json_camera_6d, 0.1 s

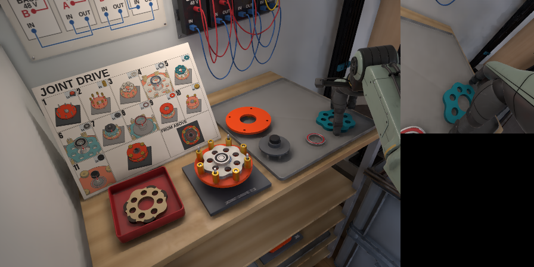R 417 -53 773, 12 77 63, 31 -63 71, 81, tips 20 -13 147, 19 122 149, 8 52 89, -13 49 80. Base. Camera 504, -11 -78 -62
{"arm": {"position": [0.417, -0.053, 0.773], "rotation": [-0.943, -0.114, 0.312, 0.311, -0.633, 0.709], "gripper": 0.081, "thumb": [0.020, -0.013, 0.147], "index": [0.019, 0.122, 0.149], "middle": [0.008, 0.052, 0.089], "ring": [-0.013, 0.049, 0.080]}, "base": [0.000, 0.000, 0.000]}

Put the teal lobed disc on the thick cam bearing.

{"arm": {"position": [0.417, -0.053, 0.773], "rotation": [-0.943, -0.114, 0.312, 0.311, -0.633, 0.709], "gripper": 0.068, "thumb": [0.020, -0.004, 0.149], "index": [0.019, 0.117, 0.150], "middle": [0.008, 0.052, 0.089], "ring": [-0.013, 0.049, 0.080]}, "base": [0.000, 0.000, 0.000]}
